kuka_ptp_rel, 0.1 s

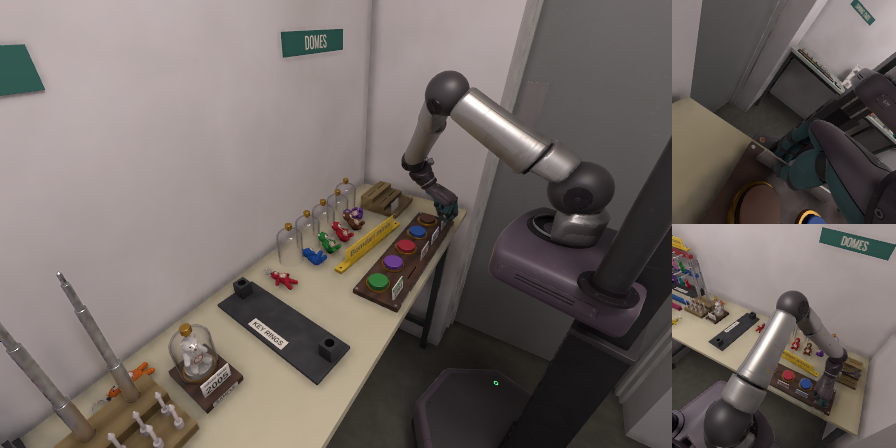R joints -12 63 -34 89 9 73 144, 416 -149 901, -10 -5 -99, -96 -26 11, 3, tips 15 38 124, 24 56 125, 7 56 125, -10 43 56, -22 42 51. Torso joints 777. Base. Camera -43 797 1499, 62 -57 -54, -68 -73 0

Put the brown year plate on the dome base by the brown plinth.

PTP_REL {A1 0.08, A2 -0.27, A3 -0.15, A4 -1.86, A5 -0.07, A6 1.93, A7 0.01}
GRIP(16.6)
SET_ring({ring_x 0.0, ring_y -0.1, ring_z 1.2})
SET_little({little_x 0.0, little_y -0.1, little_z 1.6})
